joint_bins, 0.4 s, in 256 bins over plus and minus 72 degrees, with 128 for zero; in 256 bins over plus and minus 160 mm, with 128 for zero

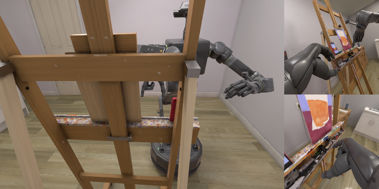R joints 111 49 -104 121 56 -111 154, 485 -290 1049, 48 -4 -88, 13 -99 11, 61, tips 15 -5 124, 15 98 125, 6 44 74, -10 40 66, -21 39 60. L joints 38 46 -36 104 129 -37 -44, 472 78 1025, 6 -84 -55, -48 46 -75, 31, tips 15 -24 124, 24 -70 125, 6 -70 125, -10 -40 66, -21 -39 59. Torso joints 282. Camera 1075 -351 1341, -90 1 -44, 3 100 -3

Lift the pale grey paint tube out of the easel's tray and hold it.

109 115 134 107 122 130 152 162 128 128 128 128 128 128 128 128 128 128 128 128 128 128 128 125 126 131 126 131 125 121 85 128 128 128 128 128 128 128 128 128 128 128 128 128 128 128 128
